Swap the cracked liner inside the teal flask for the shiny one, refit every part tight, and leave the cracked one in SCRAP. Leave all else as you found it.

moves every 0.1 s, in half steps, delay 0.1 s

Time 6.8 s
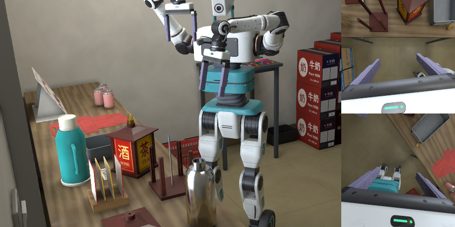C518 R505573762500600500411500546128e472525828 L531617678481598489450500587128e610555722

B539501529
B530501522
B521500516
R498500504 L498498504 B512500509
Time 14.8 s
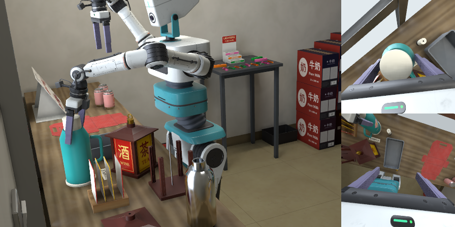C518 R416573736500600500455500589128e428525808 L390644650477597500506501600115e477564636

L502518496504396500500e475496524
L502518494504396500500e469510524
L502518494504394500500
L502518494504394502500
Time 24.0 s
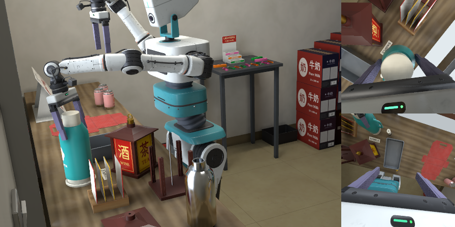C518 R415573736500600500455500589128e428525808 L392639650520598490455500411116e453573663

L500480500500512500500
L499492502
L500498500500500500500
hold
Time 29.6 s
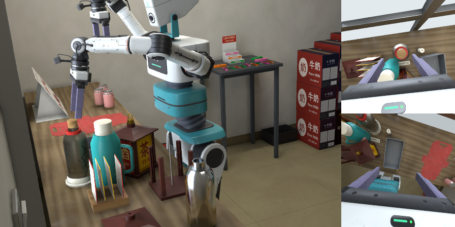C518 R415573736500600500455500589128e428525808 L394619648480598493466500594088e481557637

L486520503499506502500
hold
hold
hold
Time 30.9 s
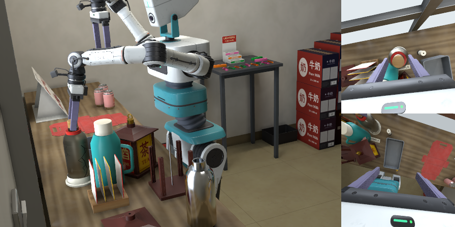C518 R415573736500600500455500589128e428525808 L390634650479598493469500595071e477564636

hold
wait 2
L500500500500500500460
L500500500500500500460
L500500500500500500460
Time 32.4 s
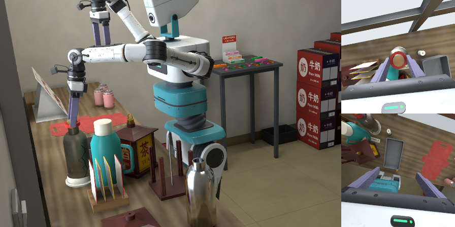C518 R415573736500600500455500589128e428525808 L390627649479598493469500595058e477561637

L543450468500488500500
L562476450500482500500
L574496440501480498500
L580506436501478498500e575502459
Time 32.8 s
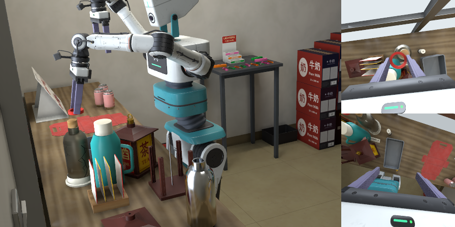C518 R415573736500600500455500589128e427525808 L398615643479597491462500592058e486556634

L583504435501476498500e580502464
L585504435501476498500e578508467
L585506435501476498500e577514471
L583506435501476498500e575518475
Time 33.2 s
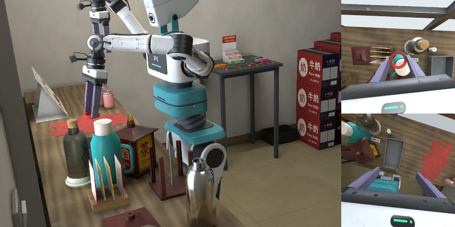C518 R415573736500600500455500589128e427525808 L416616629481598489446499584058e503557625

L584504433498476499500e574522478
L583504435498478499500e574524483
L583504435501478498500
L583504435501476498500
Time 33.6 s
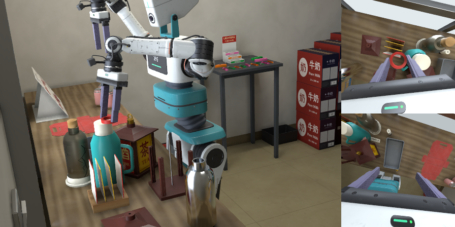C518 R415573736500600500455500589128e428525808 L434617615483597485432499574058e520562620

L583506435499476497500
L585506435499476497500
L585504435500476500500
L583504435500476500500
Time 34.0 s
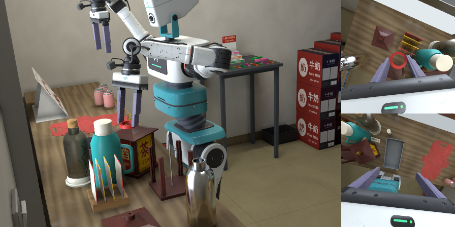C518 R415573736500600500455500589128e428525808 L453618601487598483420500561058e534570618

L584504433499476497500
L583504435499478497500
L583504435498478499500
L583506435498476499500
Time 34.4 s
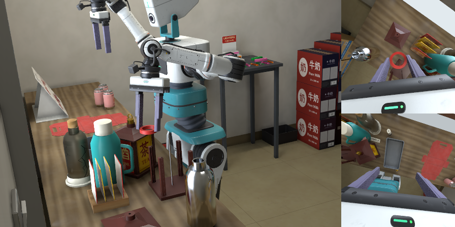C518 R415573736500600500455500589128e428525808 L471619586490598481411499546058e546580619

L583506435501476498500
L583504435501476498500
L583504435498476499500
L583504435498476499500
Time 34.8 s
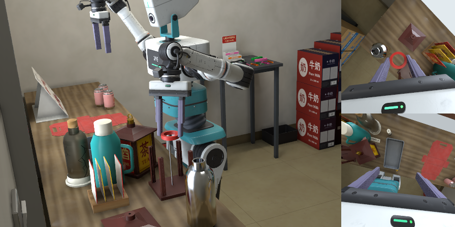C518 R415573736500600500455500589128e428525808 L489620572493598480404499529058e552586621

L582504437499478497500
L567504448499482497500
L549502460498486499500
L526500478498492499500
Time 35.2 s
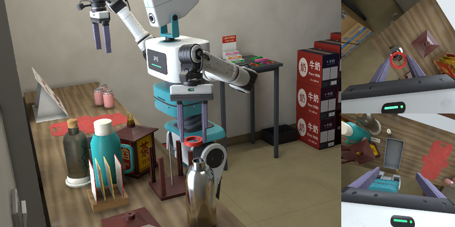C518 R416573736500600500455500589128e428525808 L506621559497598480401499513058e555589622

hold
L500500500
hold
hold
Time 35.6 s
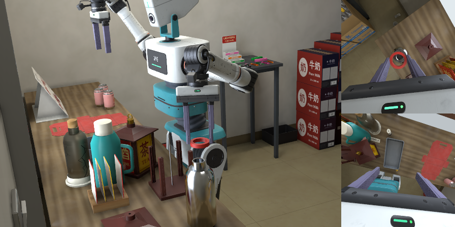C518 R415573736500600500455500589128e428525808 L510621556498598479400500510058e555589622

L493516497
L490532494
L492540494
L494540498
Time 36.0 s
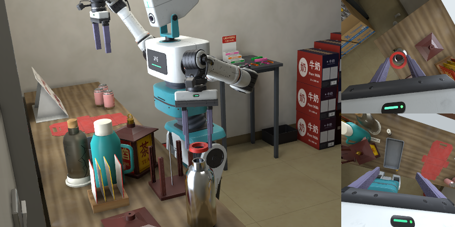C518 R415573736500600500455500589128e428525808 L508625556498598479400500510058e555590622

L498540499
L500538500
L500536500
L500534500
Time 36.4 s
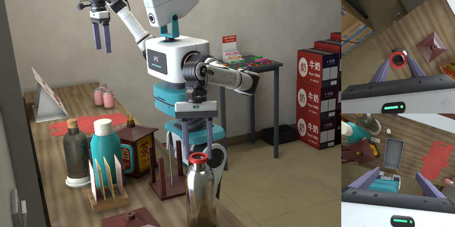C518 R415573736500600500455500589128e428525808 L508634555498598479401500510058e557592623

L500532500
L500528500
L500516500
hold
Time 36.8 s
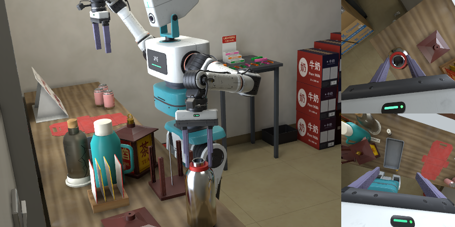C518 R416573736500600500455500589128e428525808 L508640555498598479401500510058e558594623

hold
L500508500500500500514
hold
hold
hold
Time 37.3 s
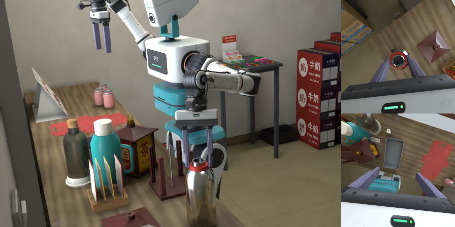C518 R416573736500600500455500589128e428525808 L508640556498598479401500510068e558594624

L500496500
L496470505499504502500
L485446509497508501500
L461442527497516501500
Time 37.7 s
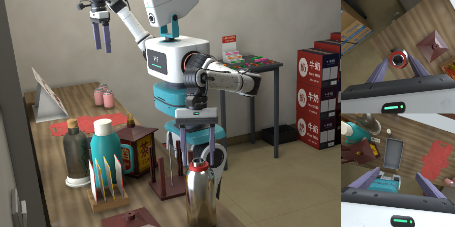C518 R415573736500600500455500589128e428525808 L507637556497598478401499512072e559594624

L436454550497522501500
L422472563497524503500
L414486566497524503500
L412492568498524504500
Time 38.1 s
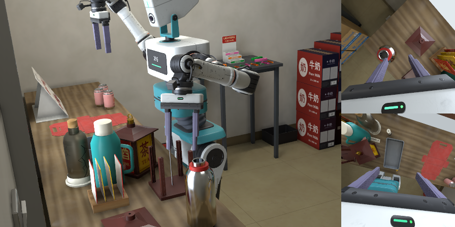C518 R415573736500600500455500589128e428525808 L493628567492597476404499528072e557591623

L411494569498524504500
L413494570498524504500
L413494570498524504500
L414494568498522504500e463468489
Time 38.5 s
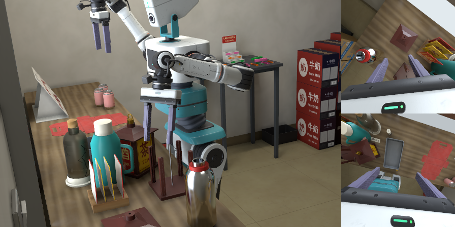C518 R415573736500600500455500589128e428525808 L474627582486596476410498544072e552588621

L414494568497522503500e461464490
L414492568497524503500e458464491
L414492568498524504490e451462493
L411494569498524504500e446460495
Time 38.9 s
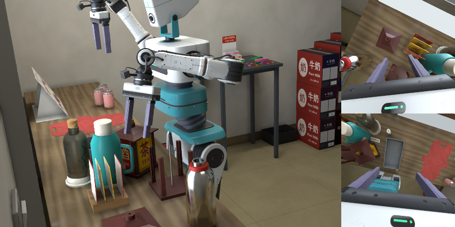C518 R415573736500600500455500589128e428525808 L455625597480595476420498559072e543580618

L413494570498524504500
L414494568498524504500
L414492568498524506500
L414494568496524505500
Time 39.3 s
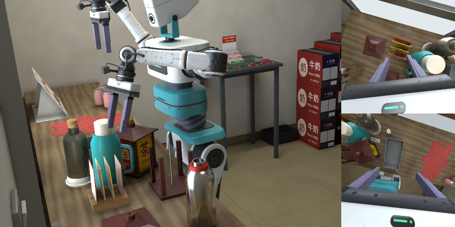C518 R415573736500600500455500589128e428525808 L436624612474594479431498573062e529572617

L414494568497524503500e428466512
L413492570498524504500e424468516
L414492568498522506500e425476519
L414494568496522505500e424482523
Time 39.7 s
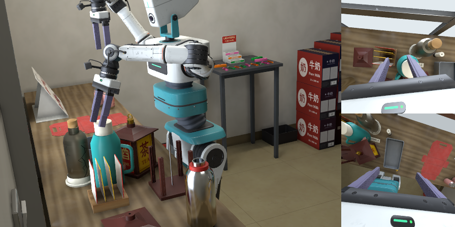C518 R415573736500600500455500589128e428525808 L417623627469593482445498584062e513565620

L414494568497524503500e424484527
L414492568497524503500e424488532
L416492567496524505500e428492533
L429494557498520504500e441494532
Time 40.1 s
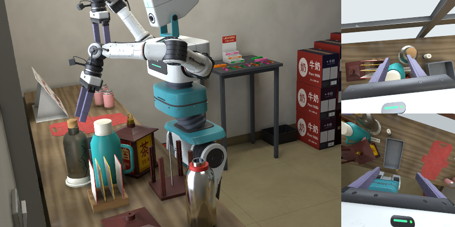C518 R415573736500600500455500589128e428525808 L398622642464592485461500592062e496561626

L448496541498514504500
L472498521
hold
hold
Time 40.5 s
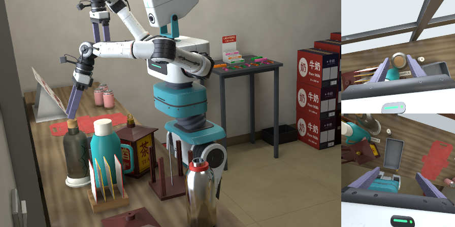C518 R415573736500600500455500589128e428525808 L389621649462591487469500595062e485560632

hold
hold
L500500500500502500500
L502508501500502500489
L502524501
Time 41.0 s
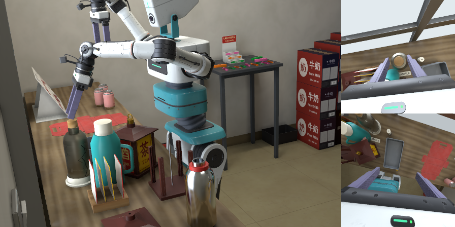C518 R415573736500600500455500589128e428525808 L389621649461591487469500595062e486560631

L502536501
L502542501
L500532500
L500516500
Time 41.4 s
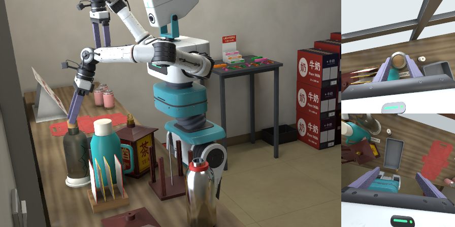C518 R415573736500600500455500589128e428525808 L389627650461591487470500595051e485563630

hold
hold
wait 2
L501500498500500500460
L500500500500500500460
